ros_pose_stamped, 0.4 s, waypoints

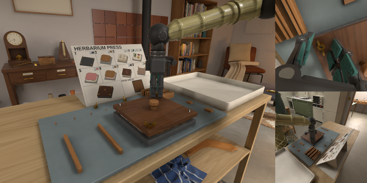R 734 -389 908, -1 0 -100, -40 91 0, 42. Base. Camera 539 235 1140, 39 -86 -34, -91 -42 1
pose: {position: {x: 0.7336, y: -0.3892, z: 0.9077}, orientation: {x: 0.207, y: -0.978, z: 0.001, w: 0.003}}
gripper: {position: 0.0422}
base: {forward: 0.0000, left: 0.0000, turn_left: 0.000}

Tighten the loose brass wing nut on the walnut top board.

pose: {position: {x: 0.7341, y: -0.3885, z: 0.9071}, orientation: {x: 0.208, y: -0.978, z: 0.001, w: 0.003}}
gripper: {position: 0.0143}
